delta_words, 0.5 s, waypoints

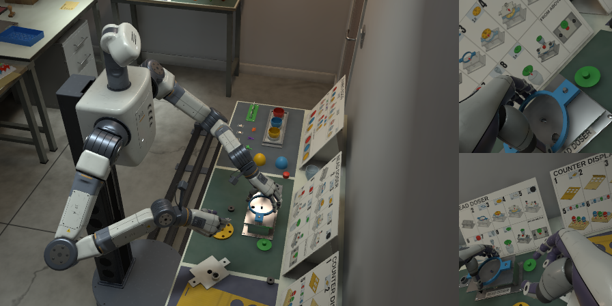R -11 1195 1084, 45 59 67, 83 0 -55, 25, tips 15 19 125, 15 74 125, 6 43 74, -10 40 66, -22 39 60. L 148 1313 1254, 2 100 1, -91 1 42, 96, tips 15 15 122, 21 -98 125, 4 -98 125, -13 -94 122, -28 -93 108. Base. Camera 1405, 1 64 77, 100 -2 0

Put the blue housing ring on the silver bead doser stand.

R right 0 tipaway 0 open 1t500500500i500500500m500500501r500500501l500500500 L down 11 ccw 1 close 12t500484504i499510501m501505500r500502501l500500500 B499500500
